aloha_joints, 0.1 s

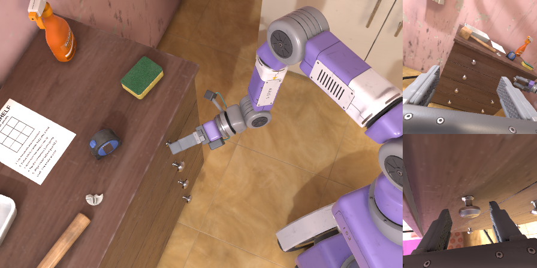R joints 75 66 8 98 113 58 59, 397 -501 49, 94 -6 -35, -35 -36 -87, 62. L joints 42 36 -2 118 79 68 30, 443 245 283, 63 -76 -17, -71 -65 27, 94. Torso joints 216. Camera 463 -35 1230, -10 -37 -92, -93 37 -4
[0.735, 0.631, -0.034, 2.067, 1.382, 1.194, 0.518, 1.00, 1.303, 1.150, 0.144, 1.706, 1.973, 1.017, 1.037, 0.66, 0.216]

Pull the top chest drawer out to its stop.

[0.736, 0.631, -0.034, 2.067, 1.382, 1.195, 0.518, 1.00, 1.284, 1.159, 0.149, 1.670, 1.982, 0.991, 1.051, 0.23, 0.216]
